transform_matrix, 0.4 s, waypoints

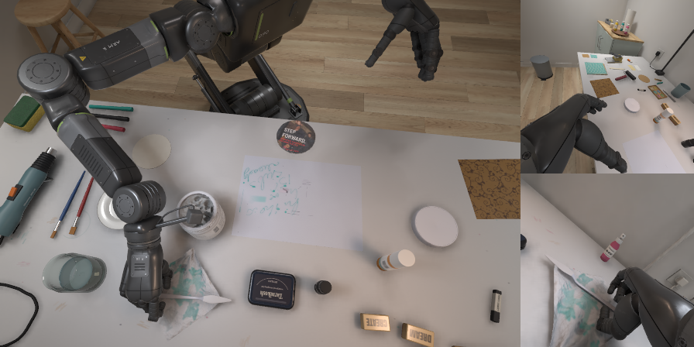R 559 -621 758, 28 -20 -94, 75 -56 35, 13, tips 17 27 107, 17 67 108, 6 44 74, -10 41 65, -21 39 59. L 517 11 969, 42 -60 -68, -72 -68 15, 96, tips 15 12 123, 21 -106 124, 4 -106 125, -13 -107 122, -28 -104 102. Camera 689 -434 1381, -35 21 -91, 59 80 -4
right matrix: 0.592 0.754 0.284 0.559 0.806 -0.558 -0.198 -0.621 0.009 0.346 -0.938 0.758; gripper: 0.013; thumb: 0.017 0.027 0.107; index: 0.017 0.067 0.108; middle: 0.006 0.044 0.074; ring: -0.010 0.041 0.065; little: -0.021 0.039 0.059
left matrix: 0.556 -0.718 0.418 0.517 -0.426 -0.678 -0.599 0.011 0.714 0.154 -0.683 0.969; gripper: 0.096; thumb: 0.015 0.012 0.123; index: 0.021 -0.106 0.124; middle: 0.004 -0.106 0.125; ring: -0.013 -0.107 0.122; little: -0.028 -0.104 0.102

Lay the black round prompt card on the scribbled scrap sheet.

right matrix: 0.592 0.754 0.284 0.559 0.806 -0.558 -0.199 -0.620 0.008 0.346 -0.938 0.779; middle: 0.006 0.043 0.074; ring: -0.010 0.040 0.065; little: -0.021 0.040 0.059
left matrix: 0.555 -0.719 0.419 0.517 -0.426 -0.678 -0.599 0.010 0.715 0.154 -0.682 0.969
